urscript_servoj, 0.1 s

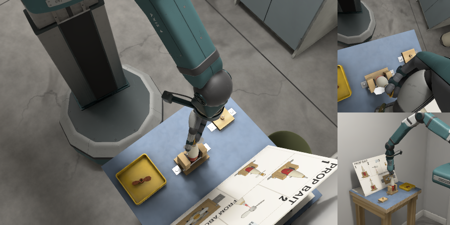R joints -15 51 87 42 -111, 600 107 186, 35 -49 -80, -47 65 -60, 21, tips 16 8 125, 21 43 117, 5 45 117. Torso joints 869. Camera 821 -71 1022, -35 18 -92, 50 87 -2
servoj([-0.2609, 0.8877, 1.5156, 0.7403, -1.9366])
rq_move(199)
set_thumb([0.016, 0.008, 0.125])
set_index([0.021, 0.043, 0.117])
set_middle([0.005, 0.045, 0.117])
set_torso([0.869])

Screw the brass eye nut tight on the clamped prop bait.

servoj([-0.2453, 0.9284, 1.4329, 0.7787, -1.4904])
rq_move(205)
set_index([0.022, 0.046, 0.120])
set_middle([0.005, 0.037, 0.113])
